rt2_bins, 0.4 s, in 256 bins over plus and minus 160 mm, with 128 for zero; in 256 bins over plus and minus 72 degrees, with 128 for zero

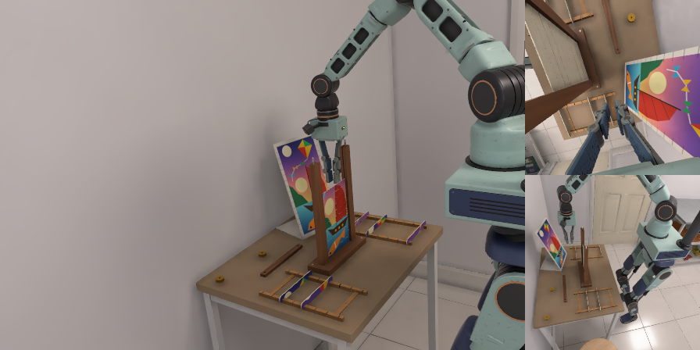R 536 -123 192, -1 0 -100, 100 1 -1, 14. Base. Camera -227 1105 703, 61 -72 -32, -78 -61 -12

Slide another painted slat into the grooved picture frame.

0 110 89 64 128 128 128 229 128 128 128
